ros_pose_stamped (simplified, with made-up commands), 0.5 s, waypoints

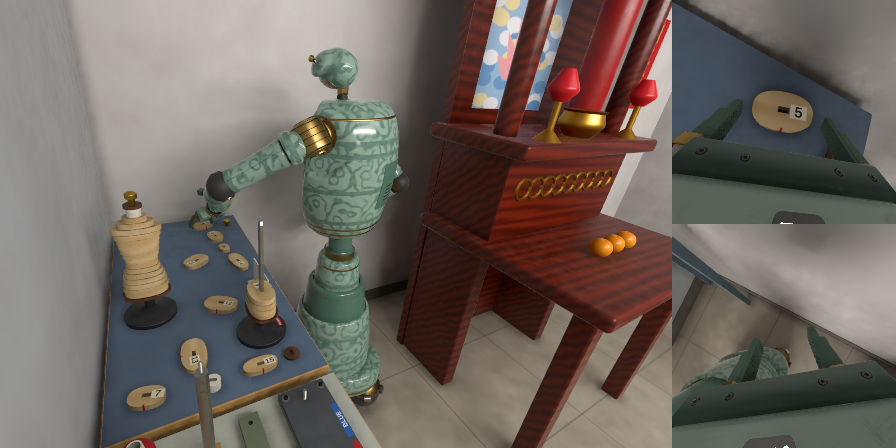R 207 -300 733, 49 0 -87, 0 -100 0, 62. L 589 112 834, 66 -28 -70, -37 -93 2, 110. Base. Camera -380 1180 1485, 30 -86 -42, -93 -36 8
right_pose: {position: {x: 0.2071, y: -0.2996, z: 0.7331}, orientation: {x: 0.967, y: 0.001, z: 0.255, w: 0.001}}
right_gripper: {position: 0.0622}
left_pose: {position: {x: 0.5888, y: 0.1120, z: 0.8340}, orientation: {x: 0.905, y: -0.172, z: 0.382, w: 0.081}}
left_gripper: {position: 0.1100}
base: {forward: 0.0000, left: 0.0000, turn_left: 0.000}

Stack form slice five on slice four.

right_pose: {position: {x: 0.2075, y: -0.2996, z: 0.7330}, orientation: {x: 0.967, y: 0.001, z: 0.255, w: 0.001}}
right_gripper: {position: 0.0613}
left_pose: {position: {x: 0.6085, y: 0.1057, z: 0.8168}, orientation: {x: 0.904, y: -0.175, z: 0.382, w: 0.083}}
base: {forward: 0.0001, left: -0.0002, turn_left: -0.001}
